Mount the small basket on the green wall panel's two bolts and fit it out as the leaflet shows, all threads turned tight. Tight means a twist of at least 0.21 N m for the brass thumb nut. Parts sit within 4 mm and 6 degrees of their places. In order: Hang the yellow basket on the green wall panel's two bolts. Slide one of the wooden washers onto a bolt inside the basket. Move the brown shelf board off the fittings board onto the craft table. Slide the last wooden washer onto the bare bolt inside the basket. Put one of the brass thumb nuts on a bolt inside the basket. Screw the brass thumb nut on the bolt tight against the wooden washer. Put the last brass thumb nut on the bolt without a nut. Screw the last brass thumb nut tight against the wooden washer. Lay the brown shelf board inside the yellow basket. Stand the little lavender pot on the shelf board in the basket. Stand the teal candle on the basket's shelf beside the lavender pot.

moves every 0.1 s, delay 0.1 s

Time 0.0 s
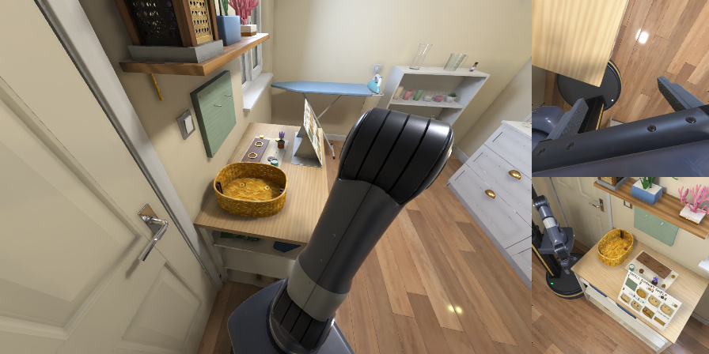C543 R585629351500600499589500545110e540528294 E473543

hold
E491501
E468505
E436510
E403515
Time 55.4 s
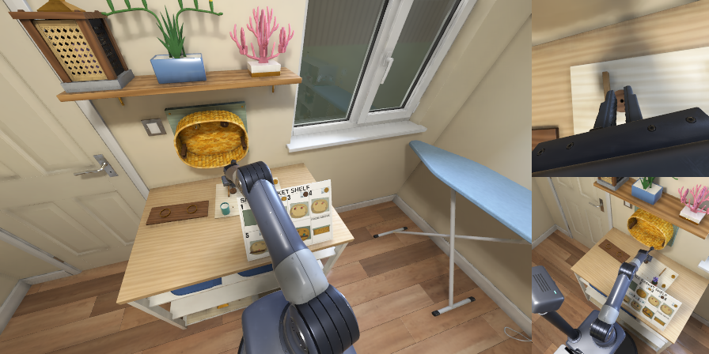C543 R454685436484587547595499533014e494587344 E486543

R498517509
R498515509
R499512507
R499508504
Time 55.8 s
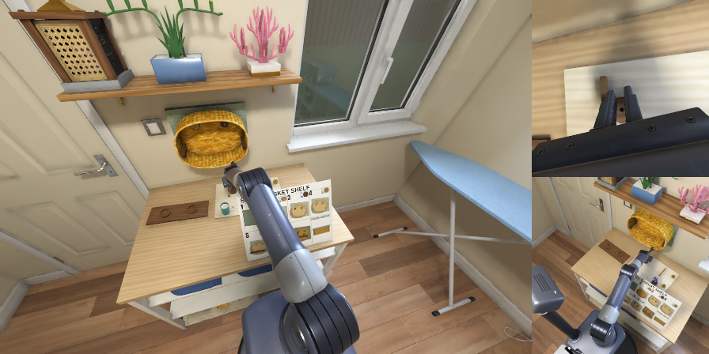C543 R453692439484587547594499533014e494596347 E486543

R500504501
R501500498
R502499496499500500500
R502500494498500499500
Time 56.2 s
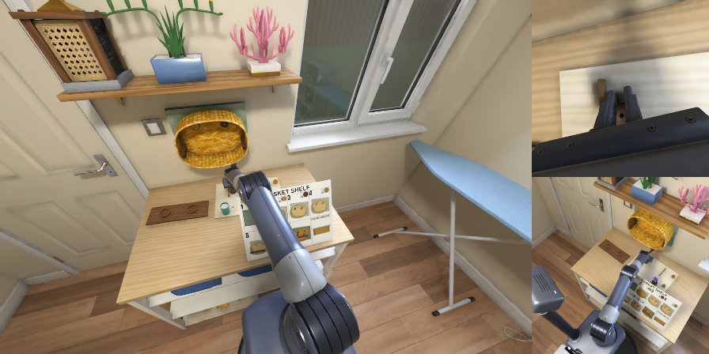C543 R453694440484587547594499533014e493599347 E486543

R504500491496500499500
R505500488495500499500
R507500486494500498500
R508500484494500497500
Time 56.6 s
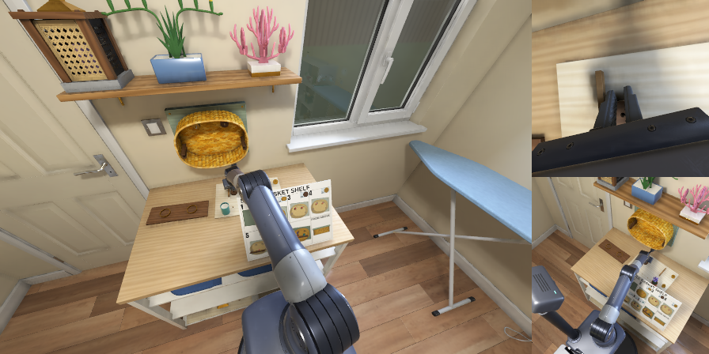C543 R454695437485589543594500533014e494597347 E486543

R509500484493500497500
R509500483493500498500
R509500483493500498500
R508499483493500498500
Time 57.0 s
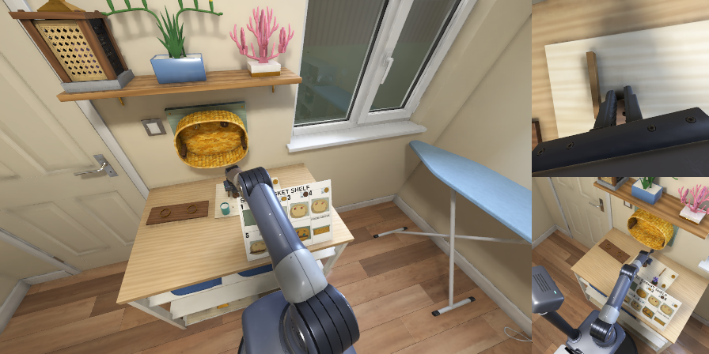C543 R457695430489594533594499533014e494594346 E486543

R507499486494500498500
R506500488495500498500
R504500492
R503499495498500499500
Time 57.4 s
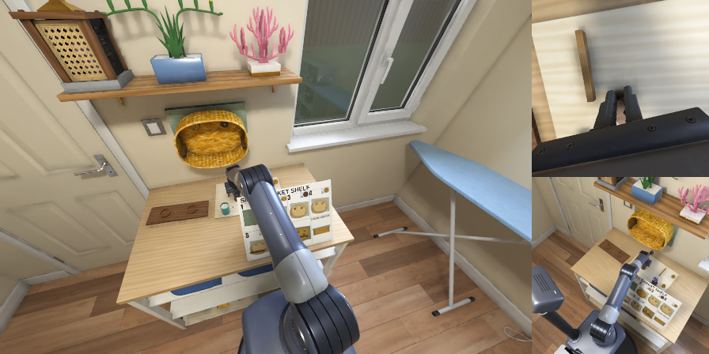C543 R460695424492597525594499533014e495591346 E486543

R502495497
R501491499
R501487498
R502486497
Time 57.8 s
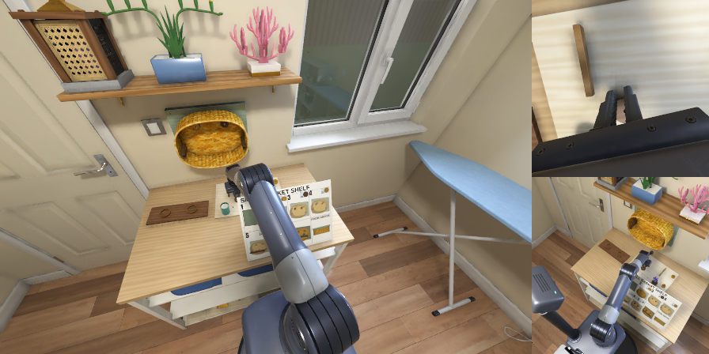C543 R460694423493597523594499533014e495590345 E486543

R501490497
hold
R501500499
hold
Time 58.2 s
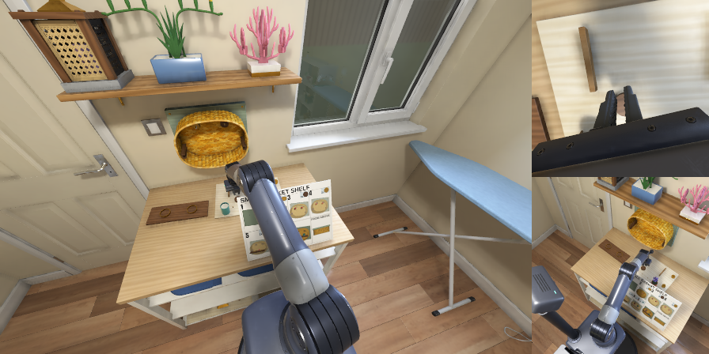C543 R460690422493597523594499533014e495586345 E486543

hold
hold
hold
hold
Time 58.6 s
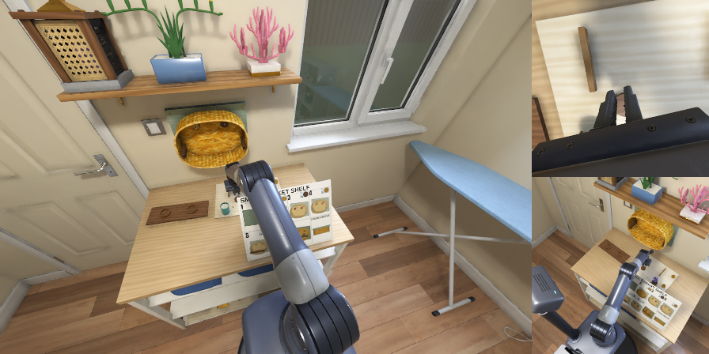C543 R461690422493597523594499533014e495586345 E486543

hold
hold
hold
hold
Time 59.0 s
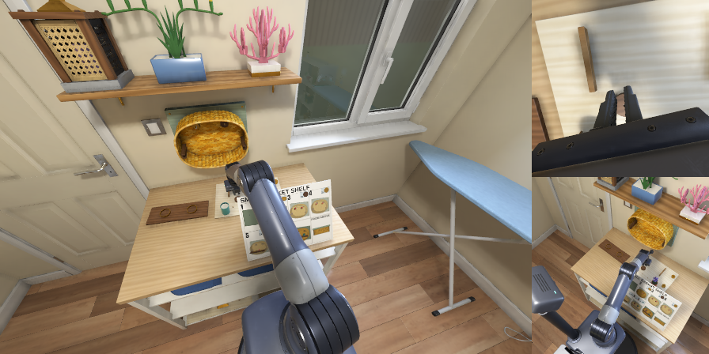C543 R461690422493597523594499533014e495586345 E486543

hold
hold
hold
hold
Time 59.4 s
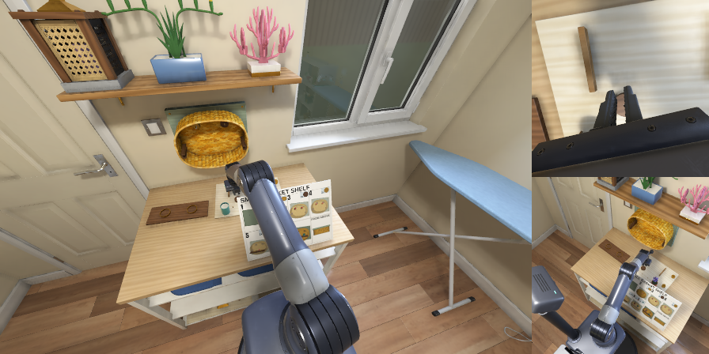C543 R461690422493597523594499533014e495586345 E486543

R502500496497502499540
R503501493493503498500
R504503490489504497500
R506504487486505496500
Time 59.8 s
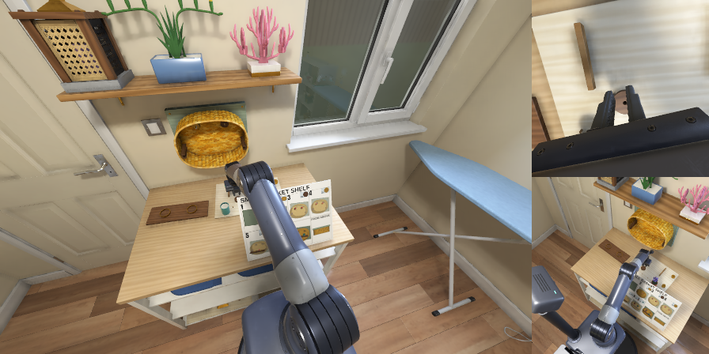C543 R461690421495598518595499531024e495588345 E486543

R505506488488505497500
R504508491492503498500
R503510495495501499500
R501511498
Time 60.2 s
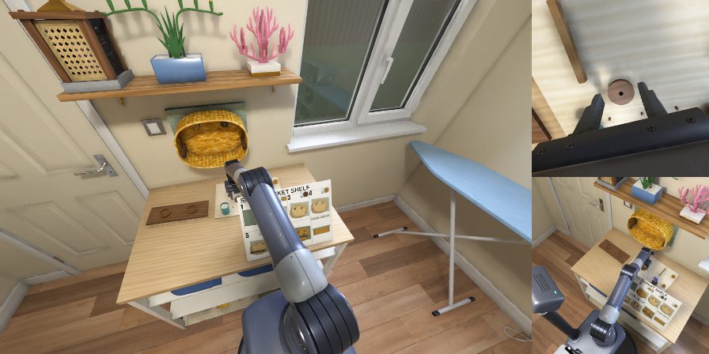C543 R463693416500600502597500525054e495596347 E486543

R501506499500500500500
hold
hold
hold
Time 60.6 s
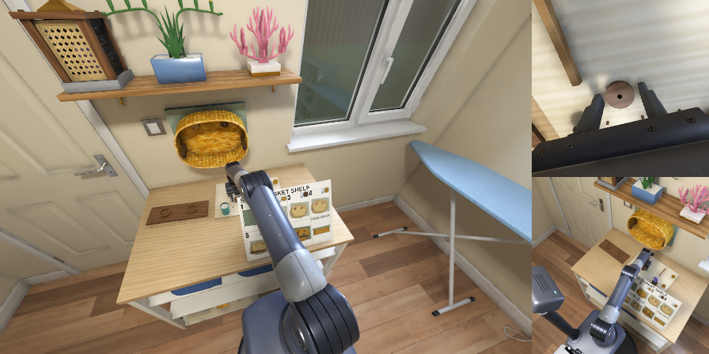C543 R463696416500600500597500525054e495599348 E486543

hold
hold
hold
hold
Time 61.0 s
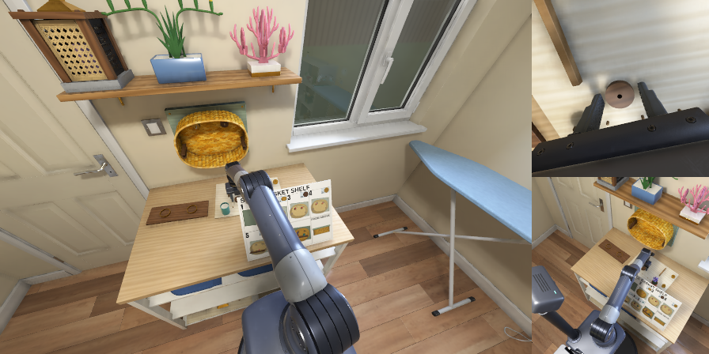C543 R463696416500600500597500525054e495599348 E486543

hold
hold
R500499500500500500460
R500499500500500500460
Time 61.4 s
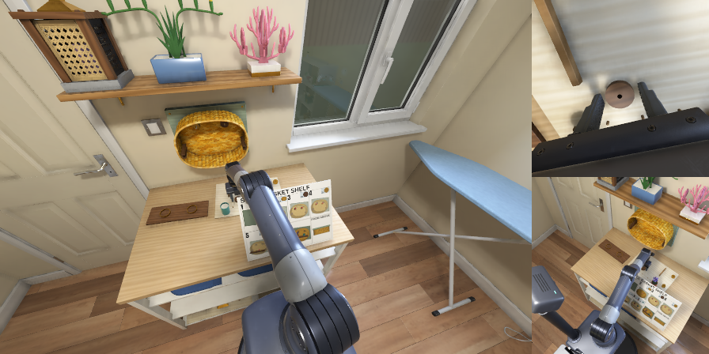C543 R463696416500600500597500525054e495599348 E486543

R501500499500500500460
R501499499500500500460
R501499499500500500490
R501499499500500500490
